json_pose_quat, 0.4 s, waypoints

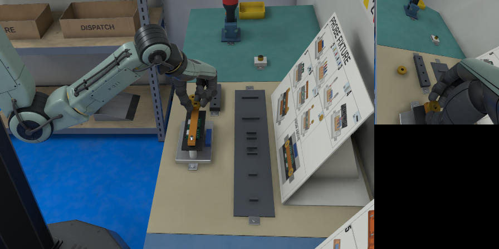R 456 285 88, 0 0 -100, 43 90 0, 17, tips 20 38 148, 31 75 149, 8 74 149, -13 49 77. Camera 841 -585 771, -34 71 -62, 92 37 -8
{"arm": {"position": [0.456, 0.285, 0.088], "rotation": [0.000, 0.219, 0.976, -0.001], "gripper": 0.017, "thumb": [0.020, 0.038, 0.148], "index": [0.031, 0.075, 0.149], "middle": [0.008, 0.074, 0.149], "ring": [-0.013, 0.049, 0.077]}}

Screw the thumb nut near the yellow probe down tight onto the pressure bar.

{"arm": {"position": [0.456, 0.285, 0.089], "rotation": [-0.001, 0.323, 0.946, -0.001], "gripper": 0.001, "thumb": [0.022, 0.064, 0.139], "index": [0.029, 0.064, 0.145], "middle": [0.007, 0.063, 0.144], "ring": [-0.013, 0.049, 0.072]}}
